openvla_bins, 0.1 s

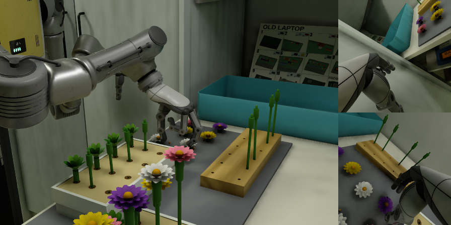R 23 64 963, 2 94 34, 93 11 -35, 56, tips 12 13 134, 25 86 135, 7 85 135, -11 43 71. L -119 -64 1326, 19 75 63, -97 22 3, 104, tips 9 10 133, 25 -112 135, 6 -113 135, -11 -113 131. Base. Camera 459, -1 -94 -34

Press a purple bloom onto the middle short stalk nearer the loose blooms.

128 128 128 128 128 128 125 128 129 128 128 128 128 128 128 128 128 128 128 128 128 128 128 128 128 255 128 128 128 128 128 128 128 128 128 128 128 128 128 128 128
